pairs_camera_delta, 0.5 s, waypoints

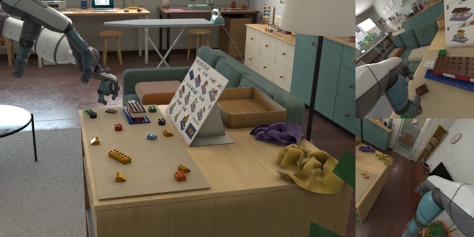R -265 -99 979, -3 94 34, 100 3 0, 119, tips 21 -14 152, 30 130 154, 6 130 155. L -317 -80 2148, -2 93 36, -43 32 -85, 34, tips 23 -21 139, 24 -95 140, 9 -54 92. Base. Camera 736, 2 -94 -35

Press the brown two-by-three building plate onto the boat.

R: position x=+0 y=+0 z=+0 rotation rx=+0.3 ry=+0.5 rz=-0.5 | L: position x=+8 y=+42 z=+17 grip=-10 thumb thumb_x=+1 thumb_y=-7 thumb_z=-6 index index_x=+1 index_y=+8 index_z=-5 middle middle_x=+0 middle_y=+0 middle_z=+0 | base forward=+0 left=+0 turn_left=+0.0
